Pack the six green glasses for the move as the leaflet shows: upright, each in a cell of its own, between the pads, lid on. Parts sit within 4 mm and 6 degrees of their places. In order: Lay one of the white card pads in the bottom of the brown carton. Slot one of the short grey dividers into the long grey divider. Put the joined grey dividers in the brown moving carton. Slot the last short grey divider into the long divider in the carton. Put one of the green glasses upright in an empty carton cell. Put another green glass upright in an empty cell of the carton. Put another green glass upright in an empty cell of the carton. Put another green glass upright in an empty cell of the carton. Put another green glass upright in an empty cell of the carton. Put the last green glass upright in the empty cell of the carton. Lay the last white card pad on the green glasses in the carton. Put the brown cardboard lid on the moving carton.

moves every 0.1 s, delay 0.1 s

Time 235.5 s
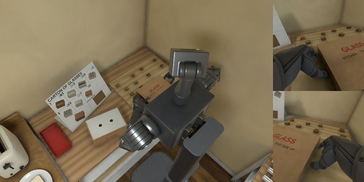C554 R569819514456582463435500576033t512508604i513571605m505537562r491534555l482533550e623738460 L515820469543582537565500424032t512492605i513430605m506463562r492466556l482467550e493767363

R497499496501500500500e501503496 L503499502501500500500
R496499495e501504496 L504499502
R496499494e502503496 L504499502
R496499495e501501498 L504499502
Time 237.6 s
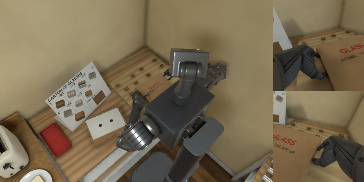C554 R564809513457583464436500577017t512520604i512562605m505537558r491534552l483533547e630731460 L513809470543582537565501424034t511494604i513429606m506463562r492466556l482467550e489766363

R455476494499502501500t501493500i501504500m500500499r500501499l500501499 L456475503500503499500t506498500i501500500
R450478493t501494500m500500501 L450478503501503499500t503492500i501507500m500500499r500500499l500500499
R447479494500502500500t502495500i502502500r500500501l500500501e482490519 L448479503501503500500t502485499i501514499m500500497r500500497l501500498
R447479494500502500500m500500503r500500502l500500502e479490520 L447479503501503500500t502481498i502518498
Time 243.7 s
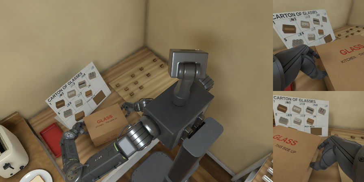C554 R483795427451583473456503590032t510509604i511569605m505537561r492534554l482532549e587765441 L424795398552582524545498411031t510491604i511431605m506463561r492466554l482467549e444727308

R500507497 L503506500
R500507497 L503506500
R500507497 L504506500
R500507498 L504507500
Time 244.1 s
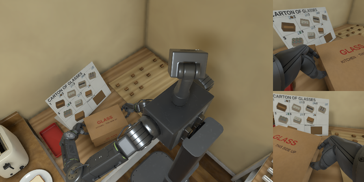C554 R483798426450582473456503590032t510509604i511570605m505537561r492534554l482532549e588765441 L424797397552582523545497411031t510491604i511431605m506463561r492466554l482467549e444728309

R500507498 L504507500
R500507498499499500500 L504507500
R500507499 L504507501
R500507499 L504507501
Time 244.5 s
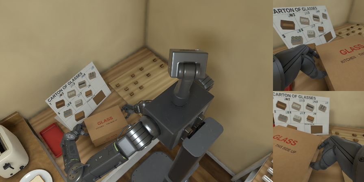C554 R483800426450582473456503590032t510509604i511570605m505537561r492534554l482532549e588765440 L424800397552582523545497411031t510491604i511431605m506463561r492466554l482467549e445730309

R500506499 L504505501
R500503498
hold
hold
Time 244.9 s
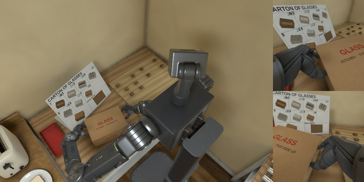C554 R483802426450582472456504590031t510509604i511570605m505537561r492534554l482532549e588765440 L424801397552582524545497411031t510490604i511431605m506463561r492466554l482467549e445731310

R501501500 L502501500
R504501501t502499500i501500500 L499500499t503502500i502499500l500500501
R507500503t502496500i501503500m500500501r500500501 L496500498t502504500i501496500r500501501
R510499504t502493500i501506500l501500501 L493498496t502507500i501494500m500500501r500500501
R511494505i501506500m500500501 L492493495i500494500r500500501
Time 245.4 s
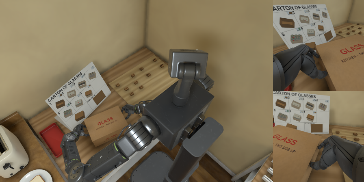C554 R484802426450582472456504590032t512508604i512570605m505537561r492534554l482532549e589765440 L423802397552582523545497411033t512492604i512429605m506463561r492466554l482467549e445731310

R510489504t500496500 L493488495
R508486503i500502500 L495486497
R505487502 L497486499
R502491501
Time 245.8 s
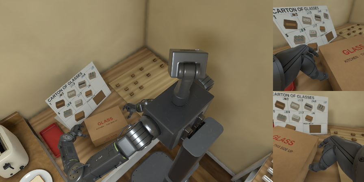C554 R487799428450582472456504590041t513502604i513576605m505537562r492534555l482532550e592764442 L420799395552582523545497411041t513497604i512424605m506463562r492466555l482467550e445730310

L501495500
hold
hold
hold
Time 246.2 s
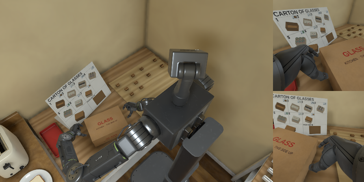C554 R487797428450582472456504590042t512502604i513577605m505537562r492534555l482532550e592764442 L420797395552582523545497411041t513497604i512424605m506463562r492466555l482467550e444729309

hold
R502499500
R503499500 L503499500
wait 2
R502500501 L502499500
hold
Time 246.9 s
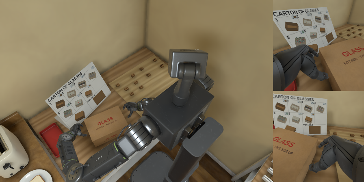C554 R487797428450582472456504589042t512502604i513577605m505537562r492534555l482532550e592764442 L420797395552582523545497411041t513497604i512424605m506463562r492466555l482467550e444729309

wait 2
R502497500 L501496500
R504494501 L499493499
R506489502e502497507 L497488498
R508483503e503495509 L495483497
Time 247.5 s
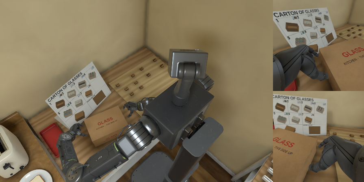C554 R488796428451582472456504589042t512502604i513577605m505537562r492534555l482532550e592764443 L420796395552582523545497411041t513497604i512424605m506463562r492466555l482467550e444728309

R510475505e505493512 L493476496
R513469508501500500500e506492513 L490470495
R514465512504499501500e507490516 L489468494
R513463517507498501500 L490469494
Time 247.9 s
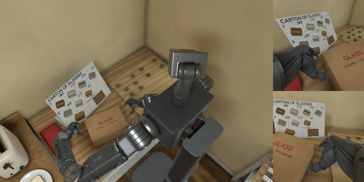C554 R491788430450582472456503590042t512502604i513577605m505537562r492534555l482532550e594762446 L417788394552582523545497411041t513497604i512424605m506463562r492466555l482467550e443724307

R511464523511497501500 L493475496
R510467529515496502500 L495481497
R508471534519495502500 L498489498
R507473537521494503500 L500494499
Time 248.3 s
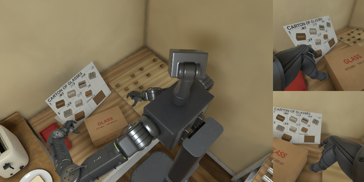C554 R495776439450585482452491587042t512502604i513577605m505537562r492534555l482532550e597757453 L414780392552582523545497411041t513497604i512424605m506463562r492466555l482467550e442720305

R506475539523494503500
R506476540523494503500e513476523
R506476540524494503500e514475522
R506476540524494503500e515474520
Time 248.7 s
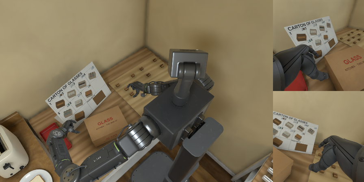C554 R496768452449586501447467578042t512502604i513577605m505537562r492534555l482532550e601750460 L413779392552582523545497411041t513497604i512424605m506463562r492466555l482467550e442719305

R506476540524494503500
R506476540524494503500
R506476540524494503500
R506477539523495503500
